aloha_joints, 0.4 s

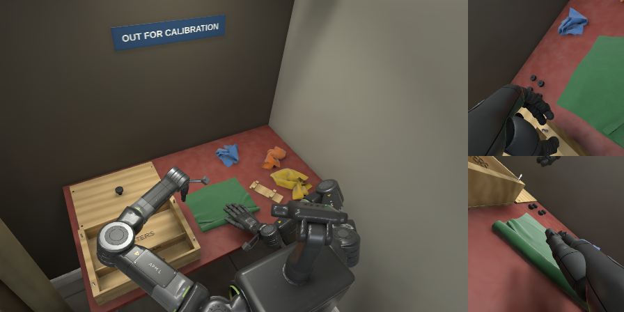R joints 67 42 -108 133 -6 -83 99, 389 -91 876, 35 6 -93, 92 15 36, 30, tips 55 103 75, 27 144 97, 4 153 102, -17 144 98, -39 123 85. L joints 104 33 -104 93 81 -56 40, 547 90 1023, -8 3 -100, -90 42 8, 24, tips 15 -27 124, 24 -67 125, 7 -67 125, -10 -40 66, -21 -39 59. Torso joints 321. Base. Camera -194 369 2026, 60 -40 -69, -49 -87 9
[1.822, 0.576, -1.817, 1.619, 1.406, -0.983, 0.699, 0.26, 0.015, -0.027, 0.124, 0.024, -0.067, 0.125, 0.007, -0.067, 0.125, -0.010, -0.040, 0.066, -0.021, -0.039, 0.059, 1.176, 0.725, -1.890, 2.317, -0.100, -1.452, 1.727, 0.32, 0.055, 0.103, 0.075, 0.027, 0.144, 0.097, 0.004, 0.153, 0.102, -0.017, 0.144, 0.098, -0.039, 0.123, 0.085, 0.321, 0.000, 0.000, 0.000]

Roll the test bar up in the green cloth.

[1.820, 0.576, -1.818, 1.618, 1.405, -0.982, 0.699, 0.25, 0.015, -0.027, 0.124, 0.024, -0.067, 0.125, 0.007, -0.067, 0.125, -0.010, -0.040, 0.065, -0.021, -0.039, 0.060, 1.052, 0.692, -1.947, 2.219, -0.316, -1.458, 1.812, 0.32, 0.056, 0.103, 0.074, 0.026, 0.143, 0.096, 0.004, 0.153, 0.102, -0.017, 0.144, 0.097, -0.039, 0.123, 0.085, 0.322, 0.000, 0.000, 0.000]
